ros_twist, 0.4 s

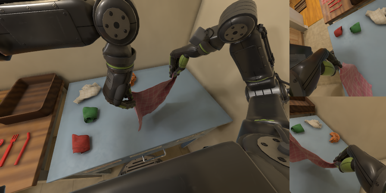R 379 -224 1099, -10 12 -99, 94 33 -6, 0, tips 15 46 122, 22 53 126, 3 47 125, -12 47 122, -28 49 109. L 313 -25 1100, 15 -44 -89, 28 -84 46, 0, tips 8 -46 122, 21 -46 124, 4 -55 128, -12 -46 122, -28 -48 109. Base. Head -15 52. Camera 95 -22 1373, 59 -16 -79, -26 -97 0

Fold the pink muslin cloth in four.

right_twist: {linear: {x: 0.000, y: 0.000, z: 0.000}, angular: {x: 0.00, y: 0.00, z: 0.00}}
right_gripper: {position: 0.000}
right_thumb: {thumb_x: 0.000, thumb_y: 0.000, thumb_z: 0.000}
right_index: {index_x: 0.000, index_y: 0.000, index_z: 0.000}
right_middle: {middle_x: 0.000, middle_y: 0.000, middle_z: 0.000}
right_ring: {ring_x: 0.000, ring_y: 0.000, ring_z: 0.000}
right_little: {little_x: 0.000, little_y: 0.000, little_z: 0.000}
left_twist: {linear: {x: 0.000, y: 0.000, z: 0.000}, angular: {x: 0.00, y: 0.00, z: 0.00}}
left_gripper: {position: 0.000}
left_thumb: {thumb_x: 0.000, thumb_y: 0.000, thumb_z: 0.000}
left_index: {index_x: 0.000, index_y: 0.000, index_z: 0.000}
left_middle: {middle_x: 0.000, middle_y: 0.000, middle_z: 0.000}
left_ring: {ring_x: 0.000, ring_y: 0.000, ring_z: 0.000}
left_little: {little_x: 0.000, little_y: 0.000, little_z: 0.000}
cmd_vel: {linear: {x: 0.000, y: 0.000}, angular: {z: 0.000}}
head: {pan: 0.00, tilt: 0.00}
